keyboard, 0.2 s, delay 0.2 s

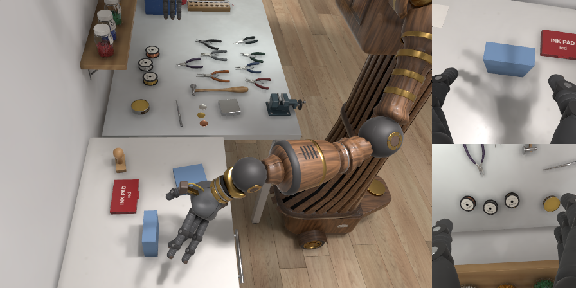R -112 667 1240, 0 100 0, 7 0 -100, 126, tips 0 -75 145, 23 74 147, 0 74 147, -23 74 147. L -53 790 441, -71 69 -10, -13 0 99, 113, tips 0 66 145, 23 -102 129, 0 -65 147, -23 -102 129. Camera 1782, 5 75 66, 100 -7 0

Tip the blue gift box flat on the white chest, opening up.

L> a17 f16 e1 x10
